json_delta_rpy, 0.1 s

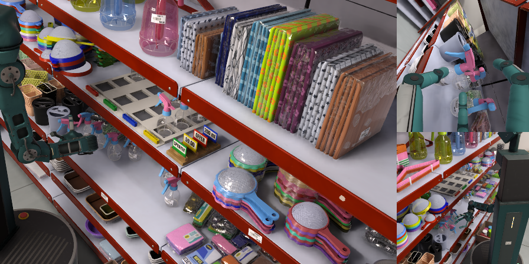R 93 381 123, -51 83 -23, 68 55 49, 86, tips 0 -40 152, 63 37 152, -35 20 153. Base. Camera 940 -1126 1315, -14 82 -56, 96 25 12

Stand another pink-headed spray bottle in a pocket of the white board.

{"arm": {"position": {"x": -0.4, "y": 2.2, "z": -3.6}, "rotation": {"roll": 0.0, "pitch": 0.0, "yaw": 0.6}}}
